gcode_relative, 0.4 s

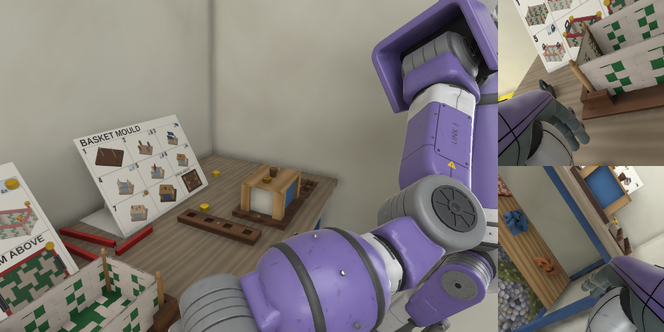R 96 -201 769, 31 -18 -93, 80 58 15, 96, tips 15 -12 123, 21 106 124, 4 106 125, -13 107 122. L 54 773 862, -1 -1 -100, -59 -80 2, 34, tips 15 -22 125, 24 -71 125, 7 -71 125, -10 -40 66. Base. Camera -193 823 1303, 71 -61 -36, -64 -77 4

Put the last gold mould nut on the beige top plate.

T2 G91 G1 X-1.0 Y0.7 Z-0.4 A0.3 B-0.2 C0.2 S34.7
